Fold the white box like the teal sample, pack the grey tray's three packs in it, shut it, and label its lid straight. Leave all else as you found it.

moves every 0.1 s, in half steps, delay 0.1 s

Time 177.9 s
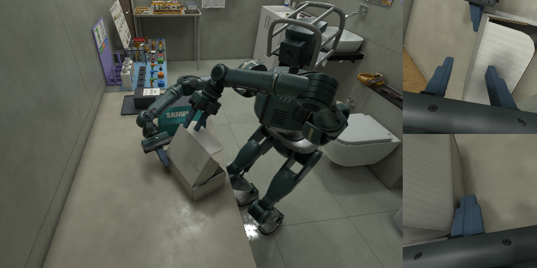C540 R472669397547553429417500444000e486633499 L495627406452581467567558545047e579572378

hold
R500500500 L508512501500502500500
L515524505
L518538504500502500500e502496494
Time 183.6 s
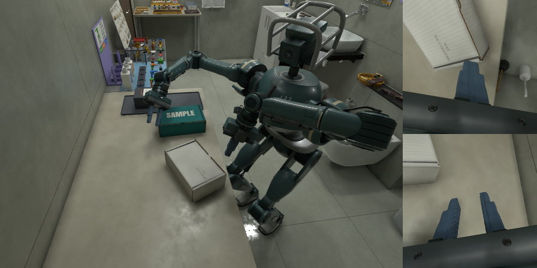C540 R450645443475551417433429477030e499619552 L533643385465593486591531473000e609583348

R461492605492520549500 L556488437485548494500
R461492605492520549500 L557488440485548494500
R461490605492522549500 L555488439485548494500
R461488605492522549500 L555490439485550494500
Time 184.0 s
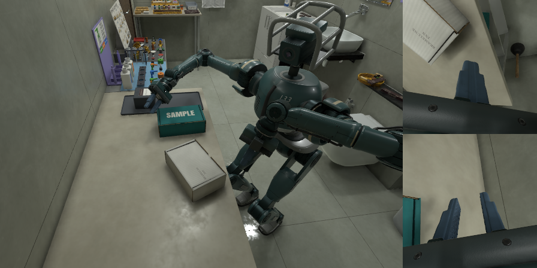C540 R443643463450534420457410489030e514624568 L544641374464593489579524443000e627593341

R462488603493520547500 L553490442487548494500
R470490583494516539500 L541492455489536495500
R479492563494512528500 L530494467491526496500
R482494551497510523500 L522496475493520497500
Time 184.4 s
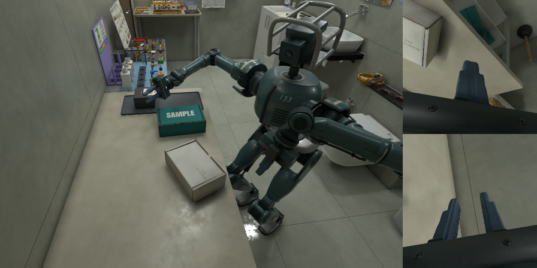C540 R437640481435513425484401497030e525626576 L553639364464593492560517422000e640601339

R486494548497510523500 L521496476494518498500e527512503
R488494543495510522500 L518496478494516498500
R489496536496508518500 L516496483496514498500
R493498521498504510500 L508498491498508499500
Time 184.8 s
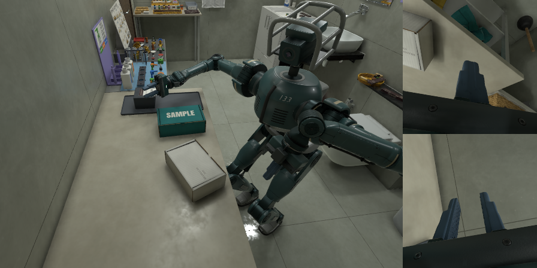C540 R434639490429501430499400500030e530637578 L557638359465593493550513414000e645604340

R497500507
hold
L500500500
hold
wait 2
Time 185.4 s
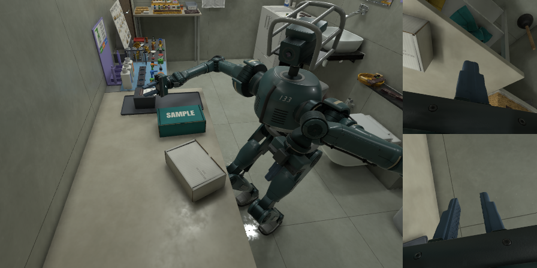C540 R434639491429500430500400500030e531637578 L557638359465593493549513414000e646605340

L500498500
hold
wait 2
B499500495
B497502482
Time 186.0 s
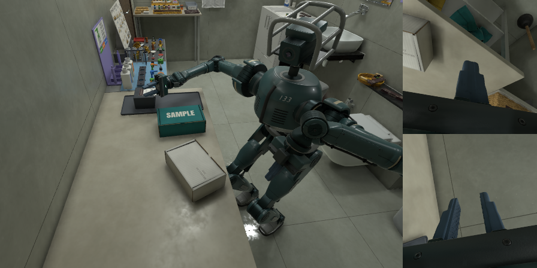C540 R434639492428500430500400500030e531637578 L557638359464593494549513414000e645605340

L501500503 B494505464
B491507449
B490508439
B489509434
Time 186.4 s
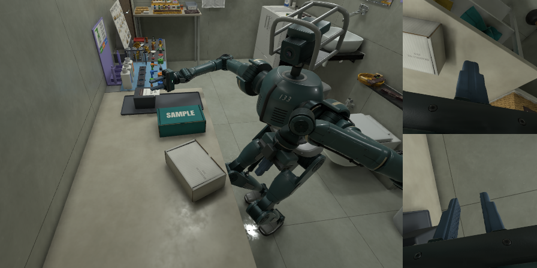C540 R445639519418500443500400500030e551637587 L545638368464593499534513407000e632605335

B490509435
B491508442
B493506455
B495504472
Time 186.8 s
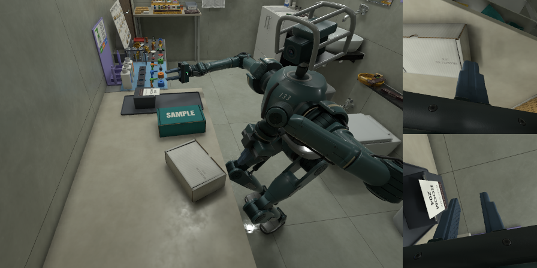C540 R459639541410500455500400500030e578637593 L535638377464593505520513403000e613605331

B498502489
hold
hold
hold
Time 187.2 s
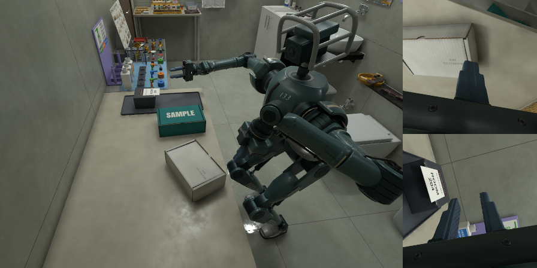C540 R461639543410500457500400500030e581637593 L534638378464593505519513403000e612605331

hold
R498514499
R498526499
R498530499
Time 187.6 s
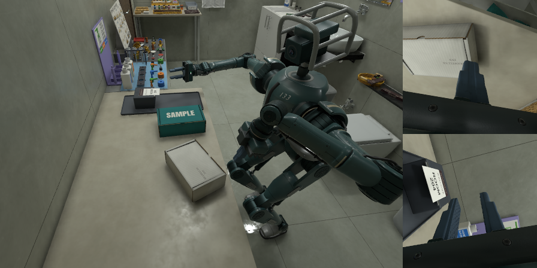C540 R461642543410500457500400500030e580639593 L534638378464593505518513403000e612605331

R499526497
R498524495e497514497
R497524497500502500500e496502500
R498526499e492484503
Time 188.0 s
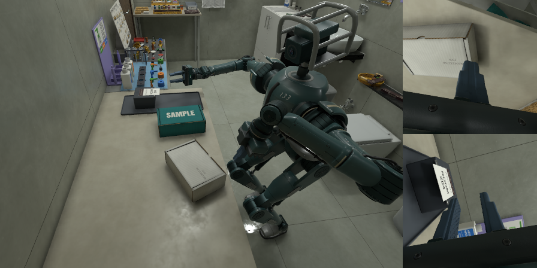C540 R460647542410499457500400501030e580642592 L534638378464593505518513403000e612605331

R497528501e489474504
R490536498500502500500e474456504
R480550491e447434501
R476550490e437440494
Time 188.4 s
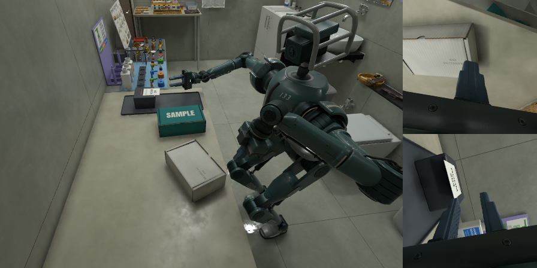C540 R458655541409499458500400501030e574632593 L534638378464593505518513403000e612605331

R478538490
R487520494
hold
hold
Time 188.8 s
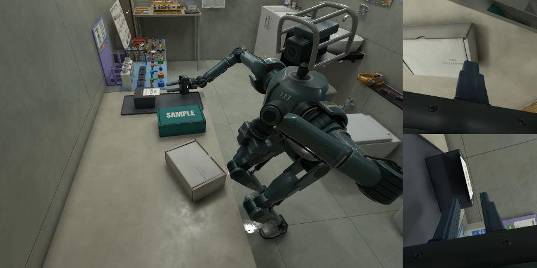C540 R455660540409499458500400501030e566627592 L534638378464593505518513403000e612605331

R487500494
R472500488
R458500482e452482481 Le500500500
R452500479e448490480
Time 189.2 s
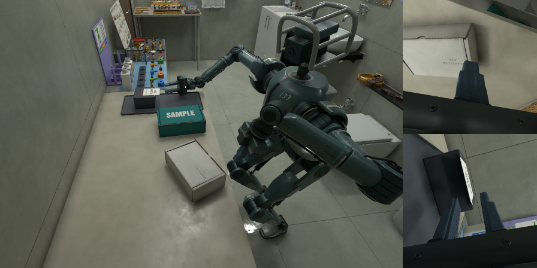C540 R449660537409499458500400501030e559624589 L534638378464593505518513403000e612605331

R457500479501502498500e454496480
R466496483e467500486
R482498492
hold
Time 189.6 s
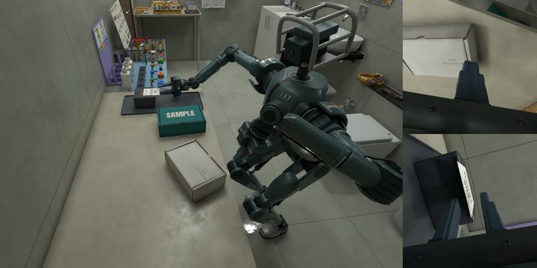C540 R443660534409500459500400500030e552623586 L534638378464593505518513403000e612605331

hold
R500500500500500500470
hold
hold
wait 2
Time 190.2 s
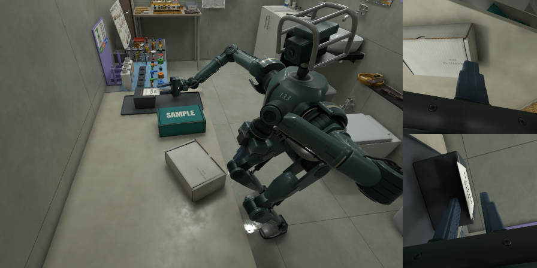C540 R443660534409500459500400500020e552623586 L534638378464593505518513403000e612605331

hold
hold
hold
hold
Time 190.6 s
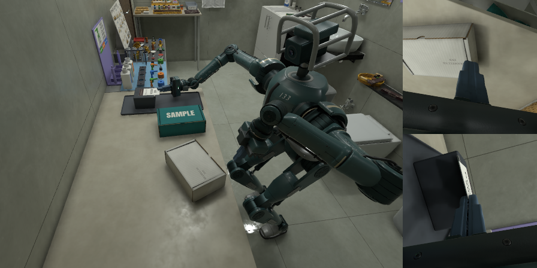C540 R443660534409500459500400500000e552623586 L534638378464593505518513403000e612605331

hold
hold
R508500501
R516498503
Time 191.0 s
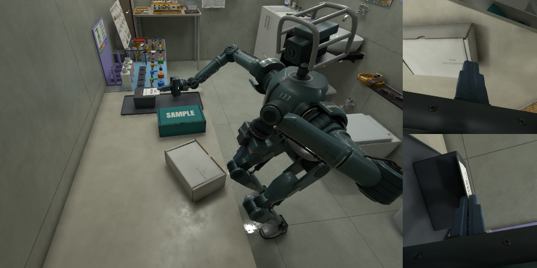C540 R444660534409500459500400500000e552623586 L534638378464593505518513403000e612605331

R523490503
R523482501e532512516 Le501500498
R521464502e539512517
R517446505
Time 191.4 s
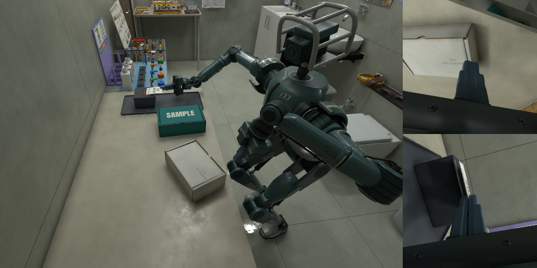C540 R448654535409500459500400500000e559625589 L534638378464593505518513403000e612605331

R515426506
R514420508
R512432507499498502500
R507454503
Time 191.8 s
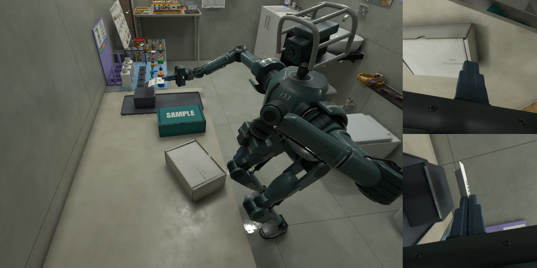C540 R451640537409500458500400500000e567626592 L534638378464593505518513403000e611605331

R504478502
hold
hold
hold
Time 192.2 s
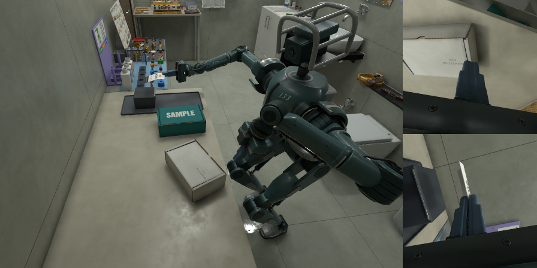C540 R451638537409499458500400501000e568626592 L534638378464593505518513403000e611605331

hold
hold
R498502499
hold
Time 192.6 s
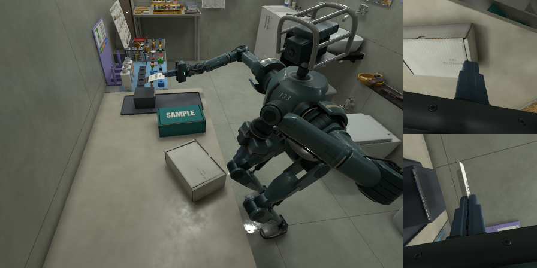C540 R451638537409499458501400500000e568626592 L534638378464593505518513403000e611605331

hold
hold
R506500485 L496500498500498500536
R513502464501498498500 L490500498499496497500
R523502438501494498500 L482500496500496496500
